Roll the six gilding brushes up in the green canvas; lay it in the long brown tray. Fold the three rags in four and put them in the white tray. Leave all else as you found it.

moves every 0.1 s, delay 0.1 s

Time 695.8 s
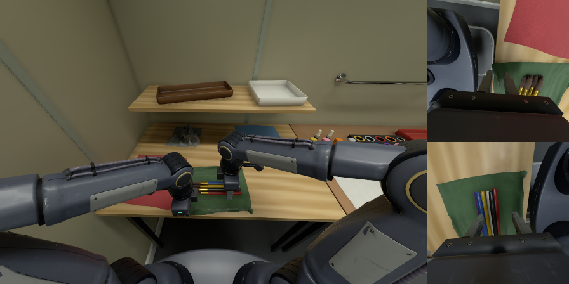C543 R515629317500600500499500400062e570540269 L476633303500600500501500600026e422539258 E500542

R510501476
R507503482
R505506487 L503500500
R504509489 L507500500
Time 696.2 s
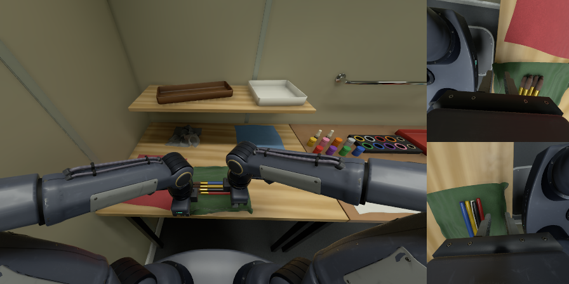C543 R519630308500600500499500400022e573539262 L476633304500600500501500600026e423539259 E500542

R503510493 L512501500
R501510496 L514502500
R501509498 L512504500
R500508498 L510505499
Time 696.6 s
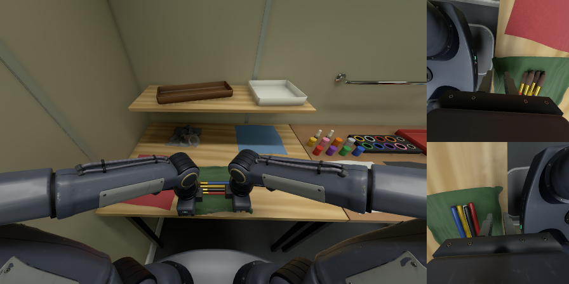C543 R520634306500600500499500400022e573539262 L481634304500600500501500600026e425539263 E500542

R500507499 L507506499
R500506499 L503508499
R500506499 L501508499
R500505499 L500507499
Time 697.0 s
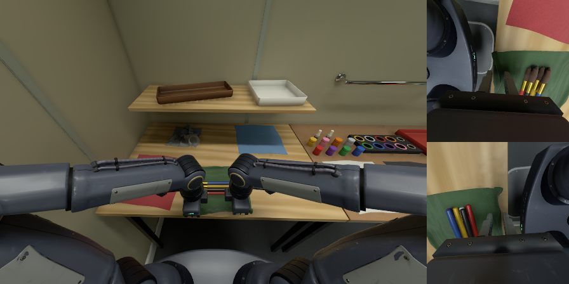C543 R520637306500600500499500400022e573540264 L484637304500600500501500600026e427539266 E500542

R500504500 L500505500
R500502499 L500503500
R500501499 L500502499
hold
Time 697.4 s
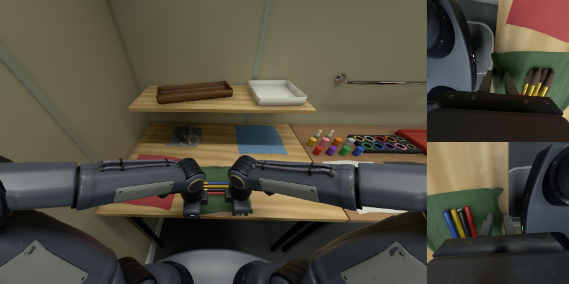C543 R520639306500600500499500400022e572540265 L484639304500600500501500600026e428539268 E500542

R500500499 L500500499
hold
hold
R500500499500500500497 L500500499500500500497
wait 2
R500499500
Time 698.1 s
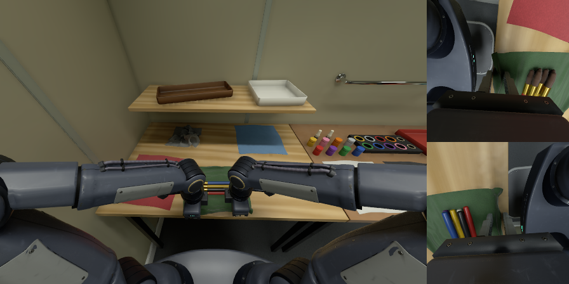C543 R520639306500600500499500400022e572540265 L484639304500600500501500600026e428539268 E500542

R500499500500500500497
L500499500500500500497
R500499499500500500497
L500499499500500500497
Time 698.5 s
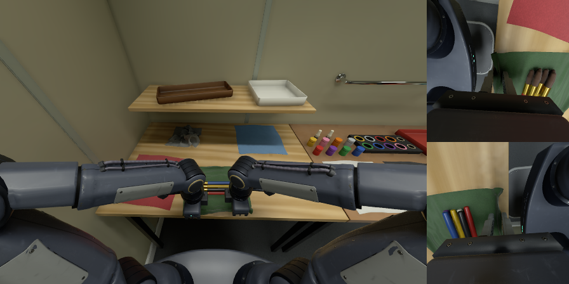C543 R520639306500600500499500400013e572540265 L484639304500600500501500600020e428539268 E500542

R500500499501500500497
L500500499500500500497
R500499499500500500497
L500500499500500500497
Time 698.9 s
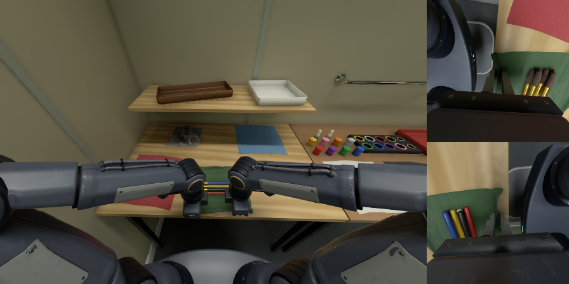C543 R520639306500600500499500400006e572540265 L484639304500600500501500600014e428539268 E500542

R500500499500500500497
R500500499 L500499499500500500497
hold
L500500500500500500497
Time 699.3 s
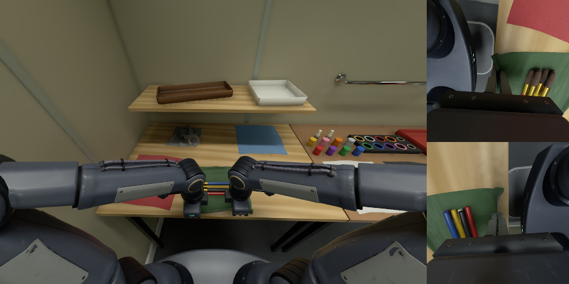C543 R520639306500600500499500400002e572540265 L484639304500600500501500600007e428539268 E500542

hold
R500500499500500500507
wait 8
R500498500500500500506 L500499499
R500497500 L500497500
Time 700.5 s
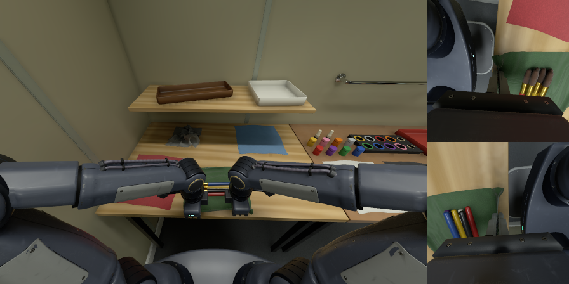C543 R520639306500600500499500400002e572540265 L484639304500600500501500600002e428539268 E500542

R500495501 L500494501
R500493501 L499492502
R500492502 L499491502
R499491502 L500491503
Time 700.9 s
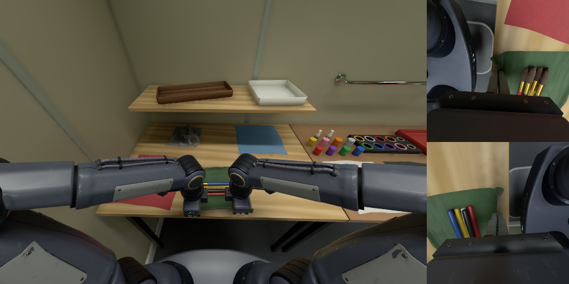C543 R520636306500600500499500400002e573540264 L484636305500600500501500600002e427539267 E500542

R500490503499500500500 L500489504499500500500
R500490503498500500500 L500489504498500500500
R500491504497500500500 L500489505497500500500
R500491505 L500489505
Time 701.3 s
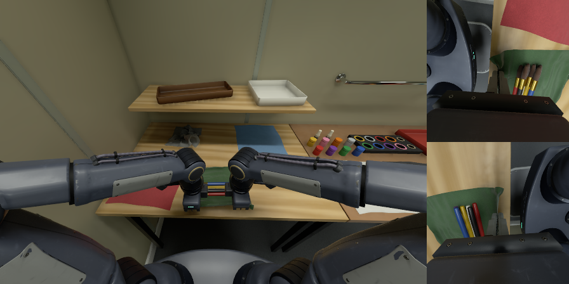C543 R520632308500600497499497400002e573540264 L484632307500600497501503600002e427539267 E500542

R500491505498500500500 L500490506498500500500
R500492505498500500500 L500492506497500500500
R500493507497500500500 L500493508496500500500
R500494508496500500500 L500493509496500500500
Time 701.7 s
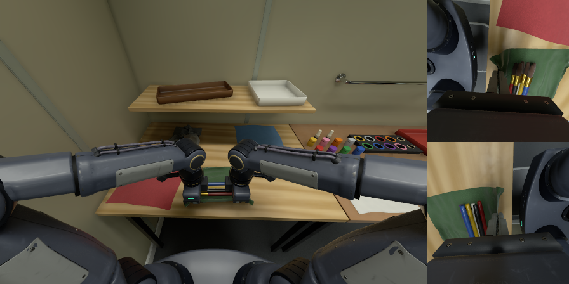C543 R520629311500600494499494400002e572540266 L484628310500600493501507600002e427540269 E500542

R500494508496500500500 L500494510497500500500
R500495508496500500500 L500495510497500500500
R500495509497500500500 L500495510496500501500
R500496509497500500500 L500496511496500501500
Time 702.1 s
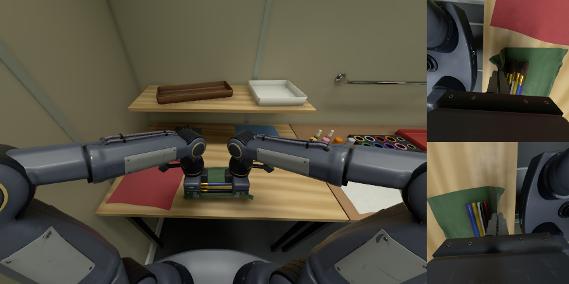C543 R520627315500599488499488401002e571540270 L484626315500599487501513599002e429540274 E500542

R500496509496500500500 L500497511496500500500
R500498509496500500500 L500498510496500500500
R500499509496500500500 L500500510496500500500
R500500509496500500500 L500501510495500500500
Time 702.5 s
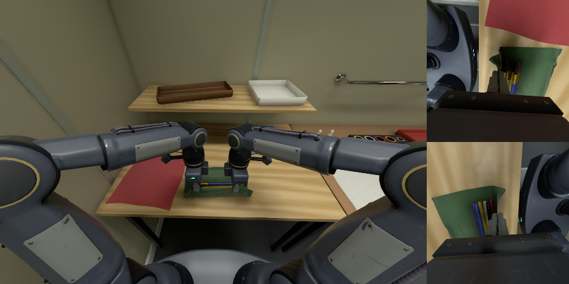C543 R520626319500598482499482402002e570541275 L484625320500598481501519598002e431542279 E500542

R500501509495500500500 L499502510495500500500
R500502508495500500500 L500503509495500500500
R500502507495500500500 L500503508495500500500
R500503507496500500500 L500503507496500500500
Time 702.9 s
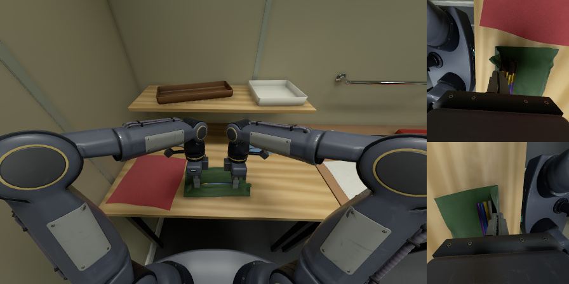C543 R520627323500597475499475403002e568543282 L484626324499596473501527596002e434544286 E500542

R500504506496500500500 L500504506496500500500
R500504505496500500500 L500506506496500500500
R500504505496500500500 L500506505496500500500
R500504504496500500500 L500505503497500500500
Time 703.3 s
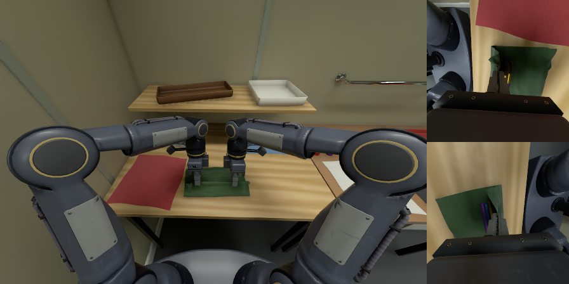C543 R520629326499595468499468405002e566546287 L484629327499594467501533594002e435546291 E500542

R500504503496500500500 L500504502497500500500
R500504502497500500500 L500504502
R500503501498500500500 L500504502498500500500
R500502500 L500503501
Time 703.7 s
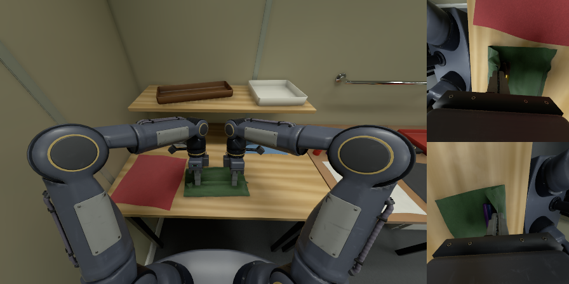C543 R520631327499593464499464407002e565547291 L484631328499593464501536593002e436548294 E500542

R500501500499500500500
L500500499500500500500
R500500499
hold
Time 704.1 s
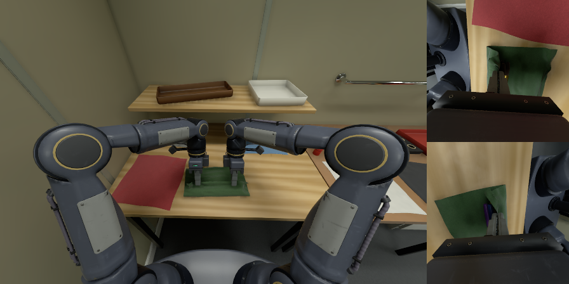C543 R520631327499593463499463407002e565548291 L484631328499593463501537593002e436548295 E500542

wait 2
R500499501 L500500500
L500500501
R500500502
L500499501
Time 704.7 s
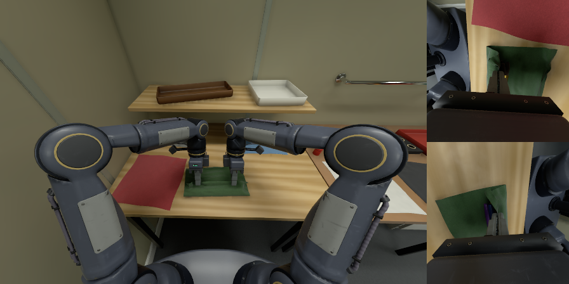C543 R520631328499593463499463407002e565548292 L484631329499593463501537593002e437548295 E500542

hold
R500499500
hold
hold
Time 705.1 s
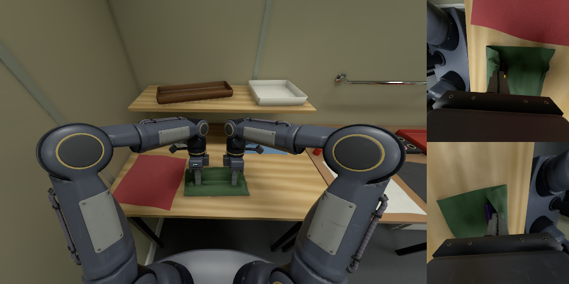C543 R520631328499593463499463407002e565548292 L484631329499593463501537593002e437549295 E500542

hold
R500500499500500500511 L500500499500500500511
hold
hold
hold
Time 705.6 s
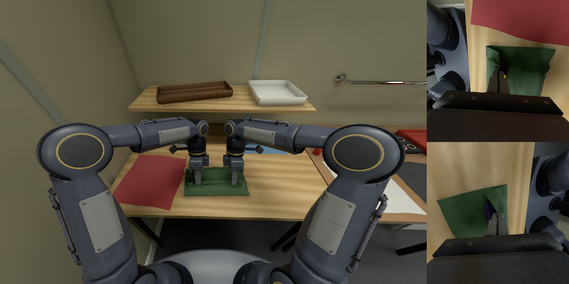C543 R520631328499593463499463407008e565548292 L484632329499593463501537593003e437549295 E500542

hold
hold
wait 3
R500499500
R500500501 L499500501501500500500
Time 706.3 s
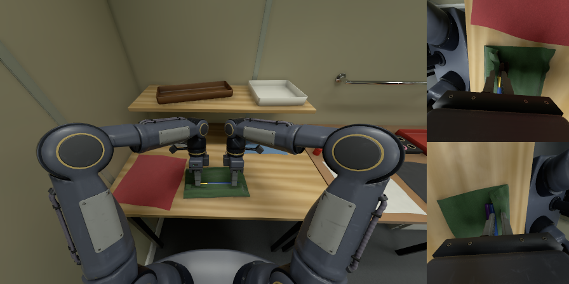C543 R520631328499593463499463407013e565548292 L484632329499593463501537593013e437549295 E500542

R500500502501500500500 L499500502502500500500
R500500503502500500500 L500500503502500500500
R500500503502500500500 L500500503502500500500
R500501503502500500500 L500501503502500500500
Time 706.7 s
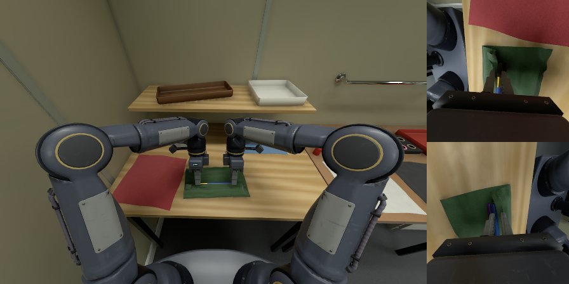C543 R520632330499594465499465406013e565548292 L484632330499594465501535594013e437549295 E500542

R500501503502500500500 L500501503503500500500
R500500503502500500500 L500500503
R500500504502500500500 L500500504502500500500
R500500504502500500500 L500500504502500500500
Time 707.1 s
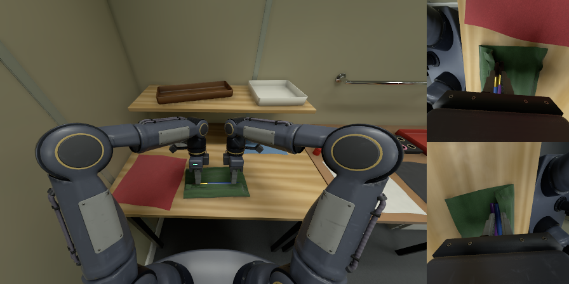C543 R520632332499595467499467405013e565548293 L484632332499595468501532595013e437549295 E500542

R500500504502500500500 L500501503502500500500
R500501503502500500500 L500501503502500500500
R499501503502500500500 L500501503502500500500
R499502503502500500500 L500502503502500500500
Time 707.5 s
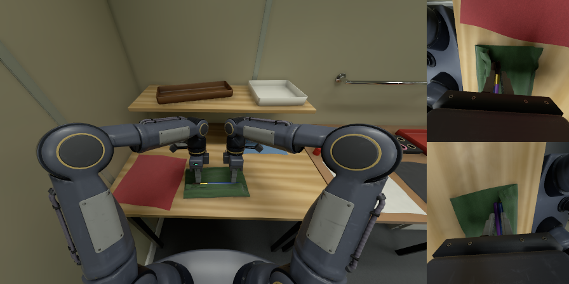C543 R520633334499595470499470405013e564548293 L484633334499596471501529596013e437549295 E500542

R500502503502500500500 L500502502502500500500
R500502503502500500500 L500502502502500500500
R500502503503500500500 L500502503503500500500
R500502502503500500500 L500502503503500500500
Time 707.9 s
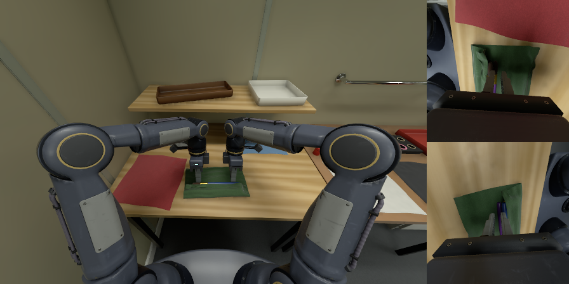C543 R520634335499596472499472404013e564548293 L484634335499596473501527596013e437549295 E500542

R500502502503500500500 L500502502503500500500
R500502503503500500500 L500502502503500500500
R500502503503500500500 L499502502503500500500
R500502502503500500500 L500503502503500499500
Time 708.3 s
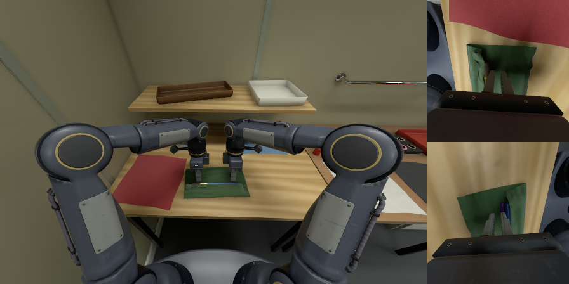C543 R520635337499597477499477403013e564548292 L484635337499598478501522598013e437548295 E500542

R500503502503500500500 L500503502503500500500
R500503502503500500500 L500502502503500500500
R500503502504500500500 L500502502504500500500
R500503502505500500500 L500503502505500500500
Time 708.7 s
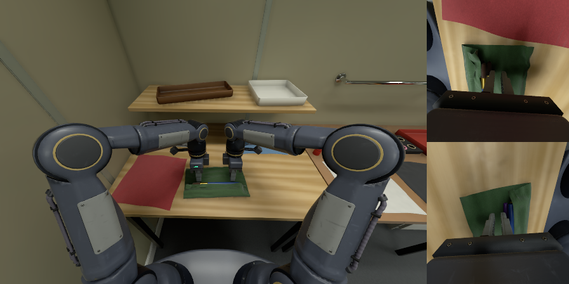C543 R520636338499598482499482402013e564548292 L484637338500599483501517599013e437548294 E500542

R500503501505500500500 L500503502505500500500
R500502502506500500500 L500502502506500500500
R500501504507500500500 L500501504507500500500
R500500505507500500500 L500499505507500500500
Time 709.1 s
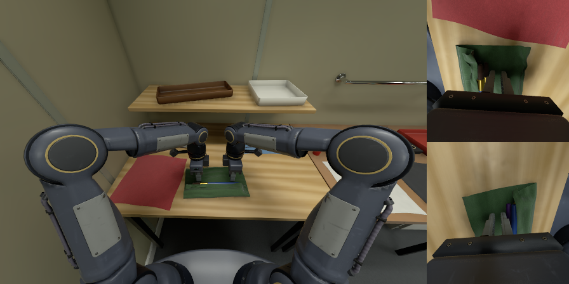C543 R520638339499600491499491400013e565546289 L484638339500600491501509600013e436547292 E500542

R500499507506500500500 L500498507505500500500
R500498509505500500500 L500498509504500500500
R500497510504500500500 L500497511503500500500
R500495511 L499496511503500500500
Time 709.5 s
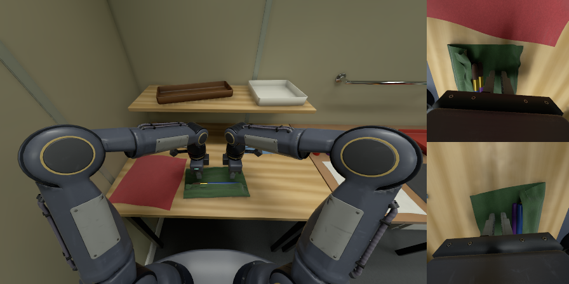C543 R520637343500600497499497400013e565546288 L484637343500600497501503600013e436546291 E500542

R500495510502500500500 L499495510
R500495508 L499496508
R500496506 L500497506501500500500
R500497503 L500498503
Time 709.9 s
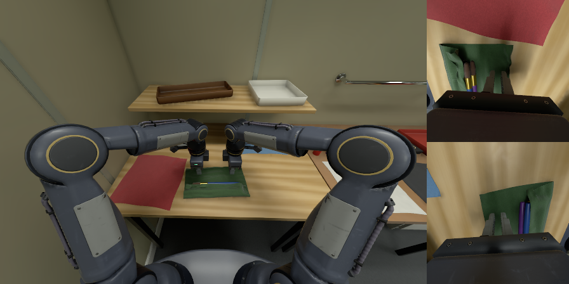C543 R520635347500600500499500400013e564546289 L484636347500600499501501600013e437547292 E500542

L500498501
hold
hold
R499498498 L500498498
R499496497 L500496497
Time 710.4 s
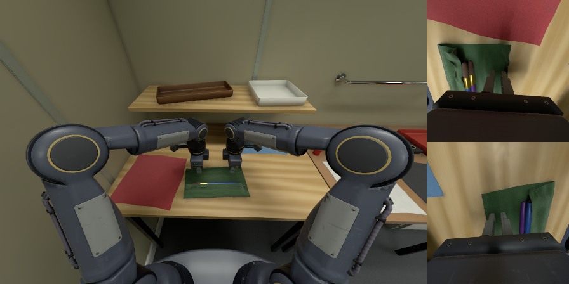C543 R520635347500600500499500400013e564547290 L484635348500600500501500600013e437547292 E500542

R499493495 L500493494
R500492493 L501492493
L501494495
R500498498
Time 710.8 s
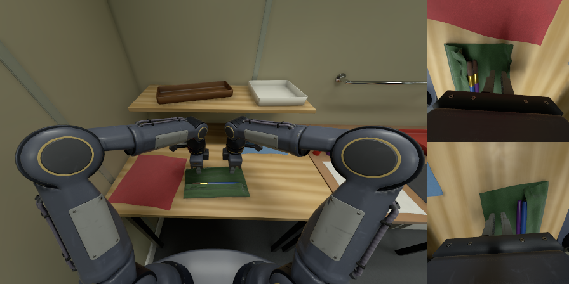C543 R520632345500600500499500400013e565546288 L484633346500600500501500600013e436546290 E500542

hold
hold
R499497494501500500527 L500496494500500500527
R499494489 L500493489
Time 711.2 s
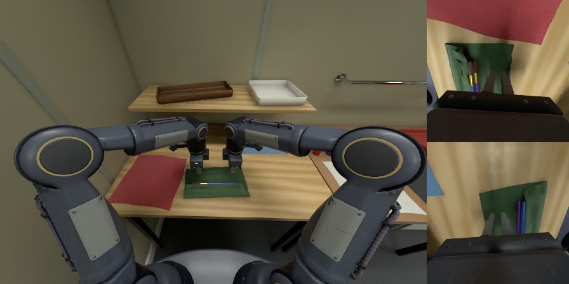C543 R520632345500600500499500400013e565545287 L484632345500600500501500600013e436546290 E500542

R500492485 L500492485
R500493483 L500493484
R500494481 L500494481
R500495480 L500495480
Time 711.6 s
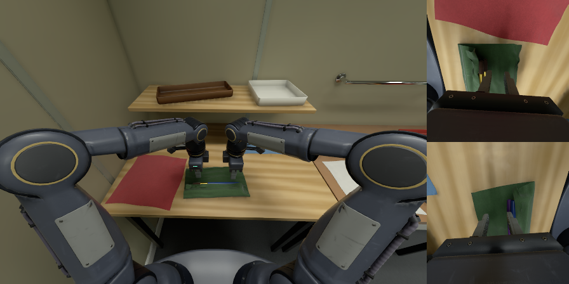C543 R520629338500600501499501400040e567543281 L484629338500600500501500600040e434543284 E500542

R500496481 L500496481
R500498482 L500497482
R500500485 L500499484
R500501486 L500501486
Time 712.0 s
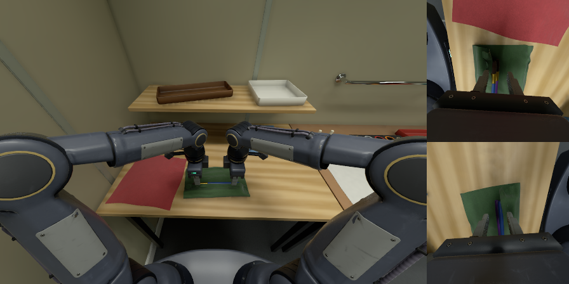C543 R520629331500600501499501400040e569542276 L484628331500600500501500600040e432542279 E500542

R500502488 L500502488
R500502490 L500502489
R500503493 L500503492
R500503495 L500503495
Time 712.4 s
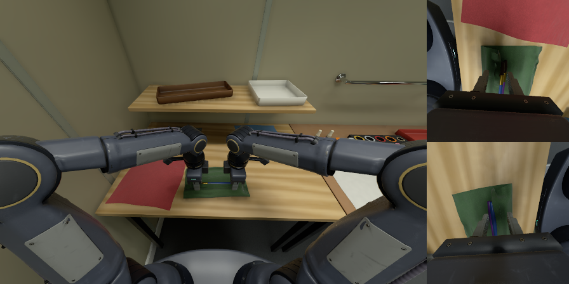C543 R520630327500600500499500400040e569541274 L484630327500600500501500600040e431541277 E500542

R500504497 L500504497
R500505498 L500505498
R500504500 L500504499
R500503501 L500503500
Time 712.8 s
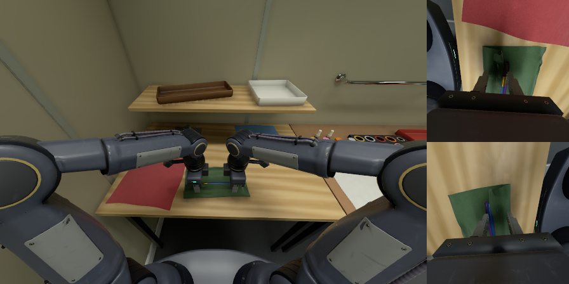C543 R520632326500600500499500400040e569541274 L484632326500600500501500600040e431541278 E500542

R500501502 L500502502
R500500503 L500501504
R500500504 L500499504
R500500505 L500499504
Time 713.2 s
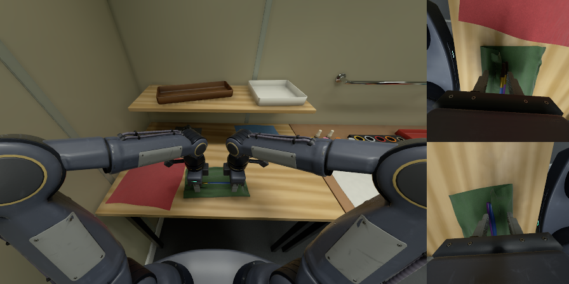C543 R520632328500600500499500400040e569541276 L484632328500600500501500600040e432542279 E500542

R500499505 L500499504
R500499505 L500500505
R500499504 L499500505
R500499504 L499499505
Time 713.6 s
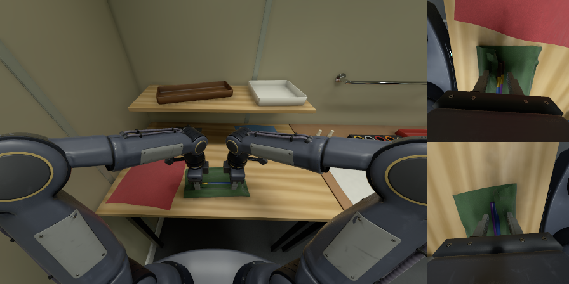C543 R520632330500600500499500400040e568542277 L484632330500600500501500600040e432542280 E500542

R500499504 L500499504
R500500505 L500499504
R500500505 L500500505
R500499504 L500500505
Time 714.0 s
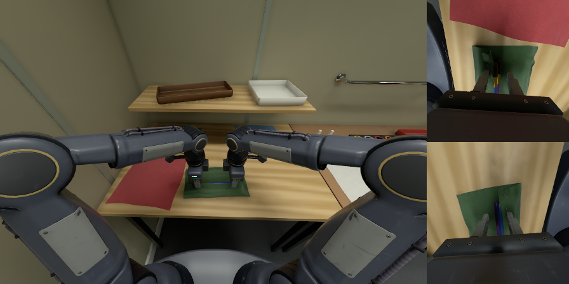C543 R520632332500600500499500400040e568542279 L484632332500600500501500600040e433542282 E500542

R500499505 L500499505
R500499505 L500499504
R500499504 L500499504
R500499504 L500499505
